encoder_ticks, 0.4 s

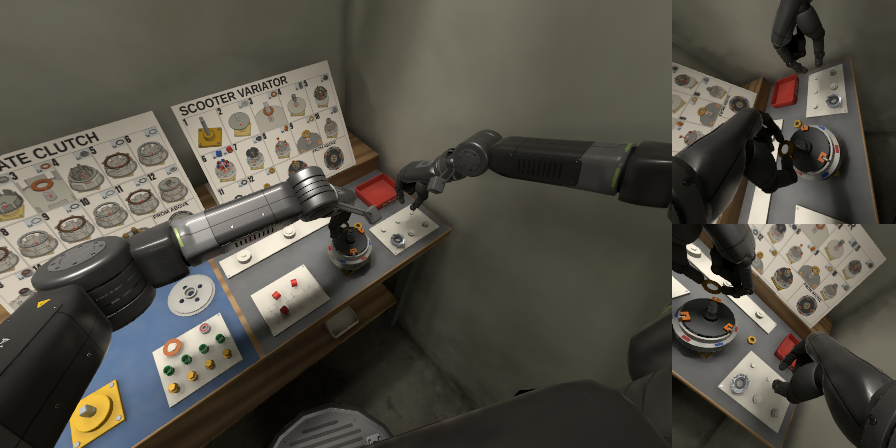R joints 86 63 -108 90 91 -31 -4, 518 -329 132, 0 0 -100, 86 51 0, 7, tips 15 31 125, 16 63 126, 6 44 74, -10 40 66, -22 39 60. L joints 67 2 -84 78 42 -61 43, 488 -151 129, 0 0 -100, -79 62 0, 13, tips 18 -27 106, 18 -65 108, 6 -44 67, -10 -41 60, -21 -40 54. Torso joints 378. Base. Head -15 50. Camera 68 -24 665, 62 -16 -77, -26 -97 0
3030,2761,814,3073,3080,1693,2000,7,15,31,125,16,63,126,6,44,74,-10,40,66,-22,39,60,2816,2071,1089,2932,2529,1357,2539,13,18,-27,106,18,-65,108,6,-44,67,-10,-41,60,-21,-40,54,378,0,0,2048,1877,2617

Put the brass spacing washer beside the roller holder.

3029,2762,815,3073,3081,1693,1998,7,15,31,124,16,63,125,6,44,74,-10,40,66,-21,39,60,2814,2233,1102,2959,2731,1476,2204,10,17,-28,105,18,-62,107,6,-44,67,-10,-42,60,-21,-41,54,378,0,0,2048,1877,2615
